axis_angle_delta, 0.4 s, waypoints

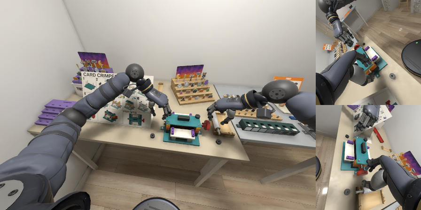R 506 -168 145, 1 0 -100, 41 91 0, 35, tips 15 22 125, 24 72 126, 6 72 125, -10 40 66, -21 39 60. L 469 102 144, -1 -1 -100, 7 100 -1, 33, tips 15 -24 124, 23 -72 125, 6 -71 125, -10 -40 66, -21 -39 60. Base. Camera 130 21 523, 72 18 -67, 25 -97 0

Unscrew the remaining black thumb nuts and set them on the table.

right position: 3.1 6.2 -0.2; rotation: 0.00 0.01 -1.00 36.0; thumb: 0.0 0.0 0.0; index: -0.1 0.0 0.0; middle: 0.0 0.0 0.0; ring: 0.0 0.0 0.0; little: 0.0 0.0 0.0
left position: 5.5 -4.2 -0.7; rotation: 0.03 -0.03 -1.00 16.9; gripper: 3.5; thumb: 0.0 0.2 0.0; index: 0.0 0.1 0.0; middle: 0.0 0.0 0.0; ring: 0.0 0.0 -0.1; little: 0.0 0.0 -0.1
base: 0.0 0.0 0.0
